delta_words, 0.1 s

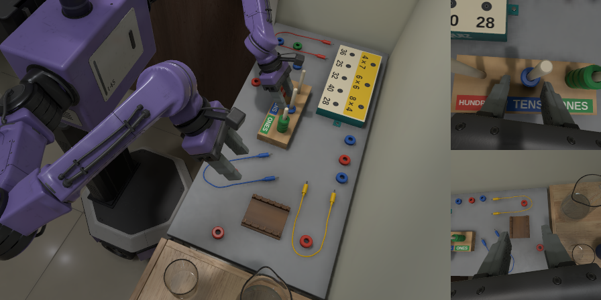R 28 619 361, 54 83 -15, -27 0 -96, 48. L 199 907 755, 44 86 -26, -52 0 -86, 48. Camera 974, 1 85 53, 100 -1 0

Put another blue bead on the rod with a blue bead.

R left 1 away 1 tipaway 0 L left 16 up 11 away 59 ccw 7 tipleft 1
